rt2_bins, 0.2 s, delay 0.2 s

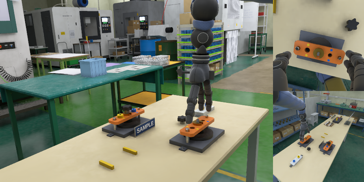R 654 -144 106, 6 4 -100, -50 -86 -7, 152, tips 0 -90 177, 15 87 178, -15 87 178. Base. Camera 833 729 417, 5 -97 -25, -100 -3 -6

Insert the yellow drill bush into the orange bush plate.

0 120 103 130 121 91 140 54 128 132 128 128 120 128 128 120 128 128 128 128
